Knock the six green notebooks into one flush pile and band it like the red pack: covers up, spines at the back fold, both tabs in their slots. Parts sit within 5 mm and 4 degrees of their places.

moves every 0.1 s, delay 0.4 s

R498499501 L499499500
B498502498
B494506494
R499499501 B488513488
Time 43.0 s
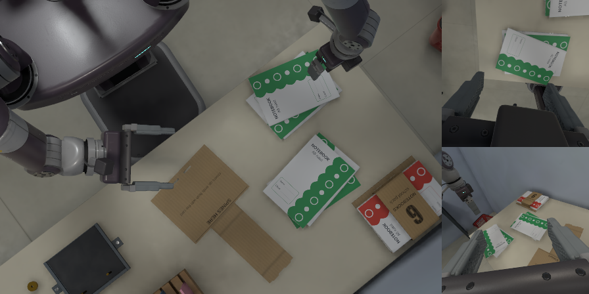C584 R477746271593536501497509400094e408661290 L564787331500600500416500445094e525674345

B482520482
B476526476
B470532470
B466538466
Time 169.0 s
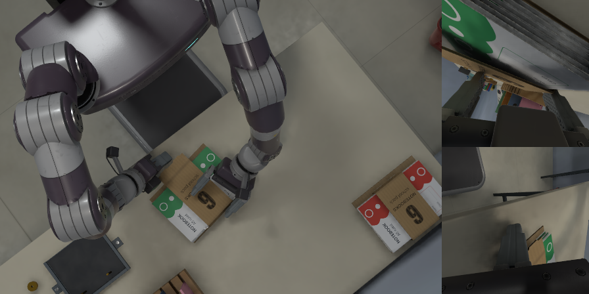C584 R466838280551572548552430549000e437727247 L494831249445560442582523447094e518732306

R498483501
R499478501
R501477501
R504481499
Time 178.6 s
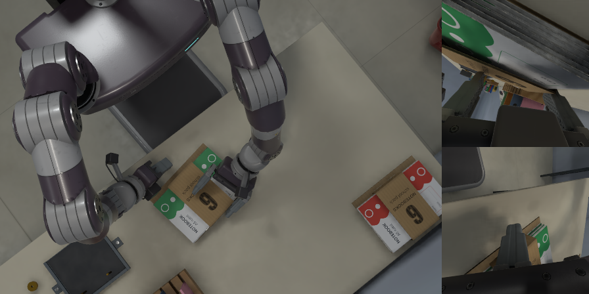C584 R463830273551572547552430549000e433719246 L495829250445560442581520444094e518730308

R481480477500500501540 L530477540
R490489488500500501526 L531479541
L529480540
L523484532
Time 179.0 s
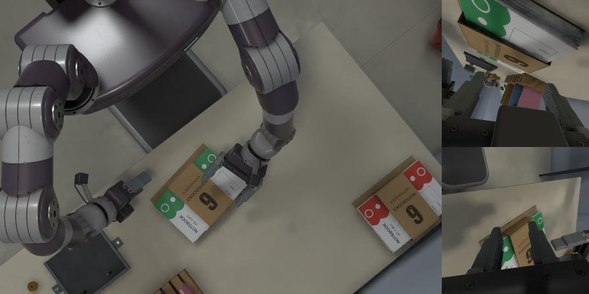C584 R451817261551572547552430549055e422708246 L502819259446561442581519445094e522721313

L517489524
L509494513
L503497505
Le505500496
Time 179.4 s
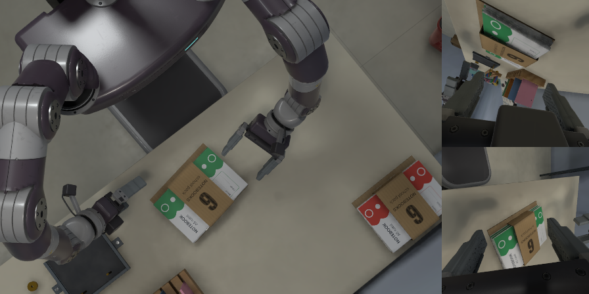C584 R448813256551572548552430549093e418705247 L516810276446561442581519445094e534709326

hold
hold
L500499502499500500500
hold
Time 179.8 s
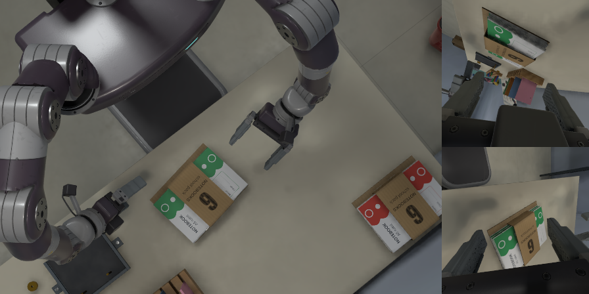C584 R448813256551572548552430549093e418705247 L518808279446561442581520445094e536708328

hold
hold
hold
hold
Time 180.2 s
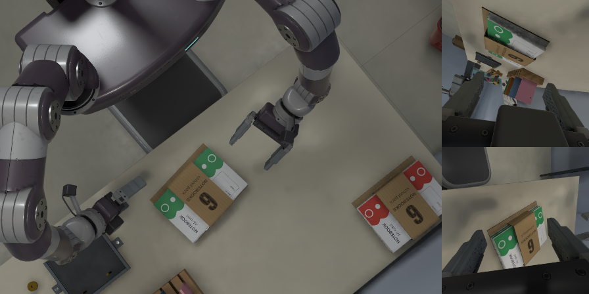C584 R448813256551572548552430549093e418705247 L518808279446560442581519444094e536708328

hold
hold
hold
hold
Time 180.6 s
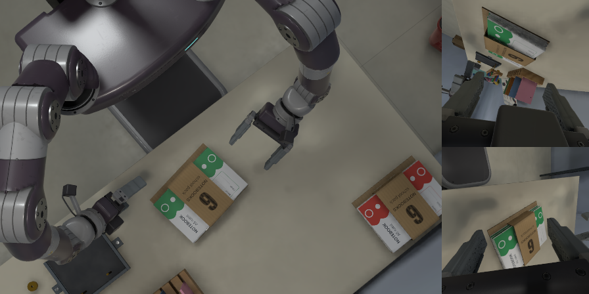C584 R448813256551572548552430549093e418705247 L518808279446560442581519444094e536708328

hold
hold
hold
hold
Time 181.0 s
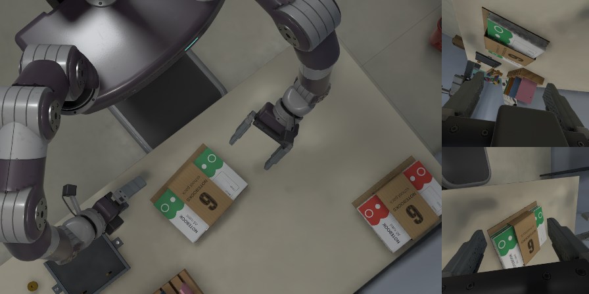C584 R448813256551572548552430549093e418705247 L518808279446560442581519444094e536708328

done
